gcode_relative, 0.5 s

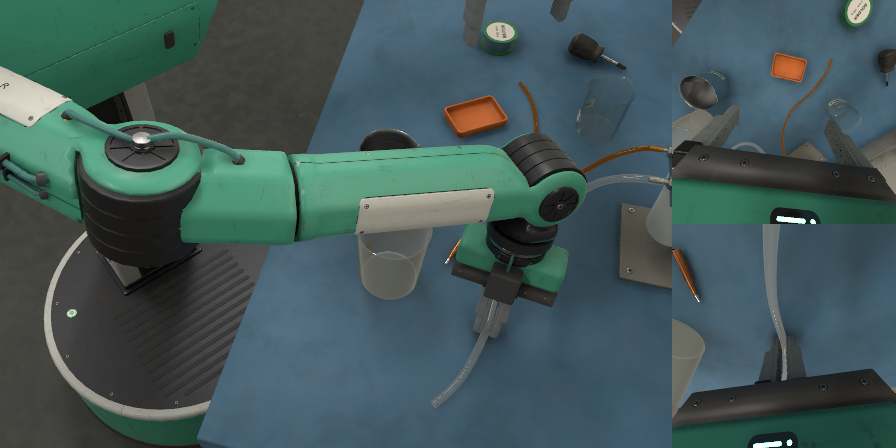R 634 188 16, 14 -23 -96, 86 51 0, 7. L 419 400 211, -1 0 -100, 27 96 0, 110. Camera 828 -176 744, -46 35 -81, 61 80 -1

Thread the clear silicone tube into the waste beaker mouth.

T1 G91 G1 X-1.2 Y-1.0 Z47.9 A2.7 B1.8 C-0.9 S1.0
